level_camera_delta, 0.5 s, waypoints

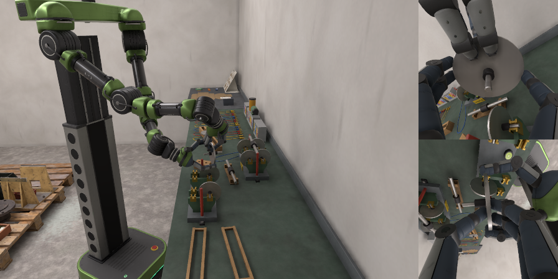R 7 459 1146, -16 88 44, -96 -3 -29, 0, tips 0 -8 145, 12 9 147, -12 9 146. L -4 498 1165, 96 0 27, 18 74 -65, 94, tips 0 56 145, 12 -55 146, -12 -54 147. Base. Camera 1600, -1 35 94, 100 2 0

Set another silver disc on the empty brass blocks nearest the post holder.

R500499500500500500500t500527483i500477488m500478488 L499500499500500500516t500509500i500493500m500492500 B500500500
